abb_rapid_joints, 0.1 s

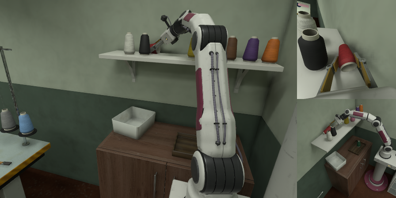R joints 72 26 57 42 52 -83, 380 -644 1330, 71 -48 -51, -25 -85 46, 56. Camera 102 445 1424, 25 -90 -36, -96 -28 3
MoveAbsJ [72.4,25.8,57.4,42.3,52.4,-83.0], vmax, fine, tool0;
g_MoveTo 56.3;

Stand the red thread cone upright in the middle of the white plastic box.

MoveAbsJ [72.5,25.6,55.9,41.6,53.6,-81.8], vmax, fine, tool0;
g_MoveTo 46.9;
